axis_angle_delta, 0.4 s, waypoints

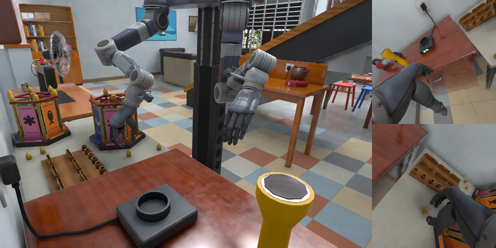R 492 14 807, -15 5 -99, 93 -34 -15, 31, tips 15 23 125, 24 70 126, 6 70 126, -10 40 66, -21 39 59. L 350 380 893, 0 0 -100, -100 0 0, 96, tips 15 12 123, 21 -106 124, 4 -106 125, -13 -107 122, -28 -104 102. Base. Camera 969 647 1181, -74 -56 -37, -60 80 1

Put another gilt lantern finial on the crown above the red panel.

right position: -0.2 0.1 -1.3; rotation: 0.74 -0.63 -0.24 0.3; gripper: 3.1; thumb: 0.0 0.1 0.0; index: 0.0 0.0 0.0; middle: 0.0 0.0 0.0; ring: 0.0 0.0 0.0; little: 0.0 0.0 0.0
left position: 0.0 0.0 0.0
base: 0.0 0.0 0.0
